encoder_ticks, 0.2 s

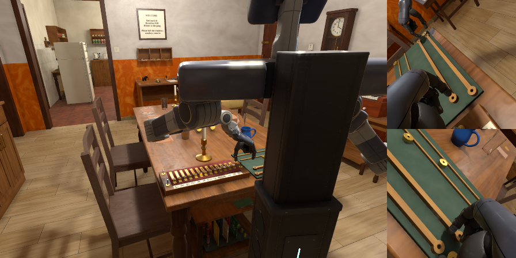R joints 83 48 -66 70 74 -73 -60, 458 -467 815, 0 0 -100, 85 53 0, 22, tips 15 21 124, 15 72 125, 7 43 74, -10 40 66, -22 39 59. L joints 31 61 -95 100 72 -56 -19, 380 -38 858, -1 1 -100, -8 100 1, 47, tips 15 -5 124, 15 -90 126, 6 -44 74, -10 -40 66, -21 -39 59. Torso joints 576. Base. Camera -535 271 1375, 93 -6 -36, -7 -100 -1
2993,2599,1301,2843,2895,1216,1365,22,15,21,124,15,72,125,7,43,74,-10,40,66,-22,39,59,2401,2747,972,3182,2872,1415,1832,47,15,-5,124,15,-90,126,6,-44,74,-10,-40,66,-21,-39,59,576,0,0,2048

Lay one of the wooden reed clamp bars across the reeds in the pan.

2992,2599,1301,2843,2893,1216,1367,20,15,22,124,15,68,124,7,43,74,-10,40,66,-21,39,59,2381,2654,987,3254,2577,1353,2188,39,15,-10,124,15,-82,126,6,-44,74,-9,-40,66,-21,-39,59,576,0,0,2048
